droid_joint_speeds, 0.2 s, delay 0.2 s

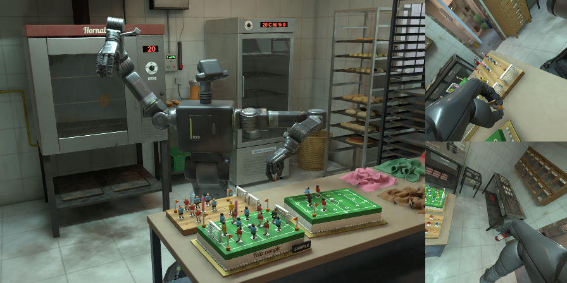R joints 1 142 38 71 -49 91 -165, 375 -333 591, 0 0 -100, 100 0 0, 96, tips 15 -12 123, 21 106 124, 4 106 125, -13 107 122, -28 104 102. L joints 79 94 -77 119 117 -63 -55, 334 345 137, 7 3 -100, -32 95 0, 6, tips 15 -35 124, 24 -55 125, 6 -56 125, -10 -42 56, -22 -42 51. Torso joints 289. Base. Camera 1995 283 756, -96 -12 -26, -12 99 -1

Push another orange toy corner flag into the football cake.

[0.00, 0.00, 0.00, 0.01, 0.00, 0.00, 0.00, 0.00, 0.000, 0.000, 0.000, 0.000, 0.000, 0.000, 0.000, 0.000, 0.000, 0.000, 0.000, 0.000, 0.000, 0.000, 0.000, 0.11, 0.50, -0.23, -0.12, -0.33, 0.33, 0.71, 1.00, 0.000, 0.000, 0.000, 0.000, 0.000, 0.000, 0.000, 0.000, 0.000, 0.000, 0.000, 0.000, 0.000, 0.000, 0.000, 0.002, 0.000, 0.000, 0.00]
